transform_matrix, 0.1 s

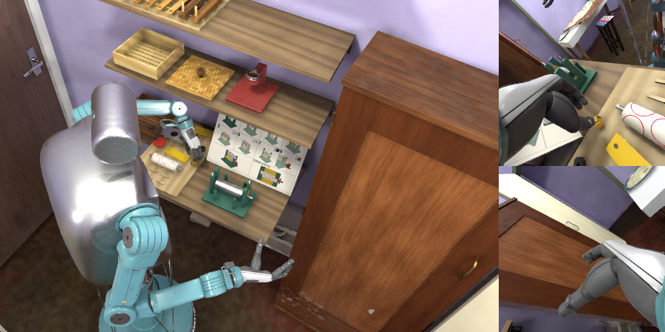R 396 -348 312, 87 48 13, 50 -81 -31, 96, tips 15 -12 123, 21 106 124, 4 106 125. L 396 303 93, 0 -1 -100, -24 97 -1, 28, tips 15 -25 124, 21 -68 125, 4 -68 125. Base. Camera -79 -838 1534, 36 53 -77, 87 -48 8
right matrix: 0.043 0.499 0.865 0.396 -0.338 -0.808 0.483 -0.348 0.940 -0.313 0.135 0.312; gripper: 0.096; thumb: 0.015 -0.012 0.123; index: 0.021 0.106 0.124; middle: 0.004 0.106 0.125
left matrix: -0.972 -0.236 -0.002 0.396 -0.236 0.972 -0.008 0.303 0.004 -0.007 -1.000 0.093; gripper: 0.028; thumb: 0.015 -0.025 0.124; index: 0.021 -0.068 0.125; middle: 0.004 -0.068 0.125
base: 0.000 0.000 0.000

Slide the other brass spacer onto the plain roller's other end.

right matrix: 0.042 0.500 0.865 0.395 -0.339 -0.808 0.483 -0.348 0.940 -0.313 0.135 0.312
left matrix: -0.976 -0.217 0.001 0.401 -0.217 0.976 0.000 0.306 -0.001 0.000 -1.000 0.092
